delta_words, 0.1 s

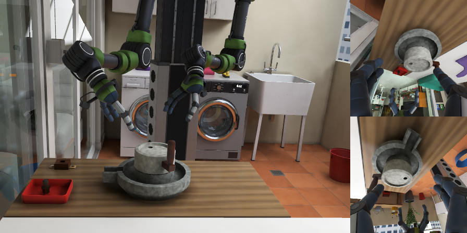R -152 310 1018, 39 87 31, -59 -2 80, 104, tips 0 -61 146, 12 59 147, -12 60 147. L 31 309 1153, -40 86 -30, 60 0 -80, 105, tips 0 61 145, 12 -60 147, -12 -61 147. Base. Camera 545, 2 27 96, 100 -6 0

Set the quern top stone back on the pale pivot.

done
